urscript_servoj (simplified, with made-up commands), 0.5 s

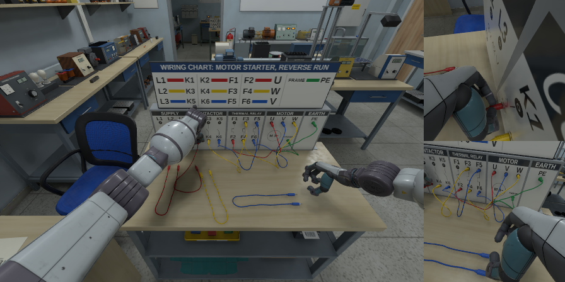R joints 104 77 -120 106 -114 18 -124, 640 -399 909, 3 42 -90, 100 -8 0, 13, tips 24 35 133, 26 81 135, 9 54 93. L joints 72 7 -45 49 24 -80 135, 966 76 875, 44 -45 -77, 6 -85 53, 0, tips 21 -44 133, 27 -69 137, 9 -56 78. Torso joints 532. Base. Head 0 38. Camera 161 0 1521, 79 0 -62, 0 -100 0
right: servoj([1.8131, 1.3441, -2.0886, 1.8451, -1.9820, 0.3090, -2.1616])
right: rq_move(228)
right: set_thumb([0.024, 0.035, 0.133])
right: set_index([0.026, 0.081, 0.135])
right: set_middle([0.009, 0.054, 0.093])
left: servoj([1.2574, 0.1267, -0.7825, 0.8481, 0.4141, -1.4012, 2.3587])
left: rq_move(255)
left: set_thumb([0.021, -0.044, 0.133])
left: set_index([0.027, -0.069, 0.137])
left: set_middle([0.009, -0.056, 0.078])
set_torso([0.532])
set_base([0.000, 0.000, 0.0000])
set_head([-0.0008, 0.6632])

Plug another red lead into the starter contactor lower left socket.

right: servoj([1.7907, 1.3261, -2.0636, 1.8534, -2.0487, 0.3225, -2.0868])
right: set_index([0.026, 0.082, 0.135])
right: set_middle([0.009, 0.055, 0.093])
left: servoj([1.2356, 0.1556, -0.7760, 0.9231, 0.4135, -1.4391, 2.3729])
left: rq_move(254)
left: set_thumb([0.021, -0.042, 0.132])
left: set_index([0.027, -0.070, 0.138])
left: set_middle([0.009, -0.056, 0.079])
